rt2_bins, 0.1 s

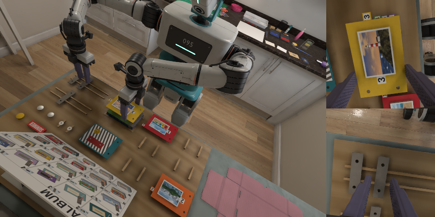R 396 -382 58, 0 -1 -100, 0 100 -1, 36. L 427 -76 82, 1 0 -100, -100 0 -1, 95. Camera 793 135 684, -61 -12 -78, -47 86 23

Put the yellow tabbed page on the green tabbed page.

0 128 128 127 128 128 128 183 128 128 124 128 128 128 85
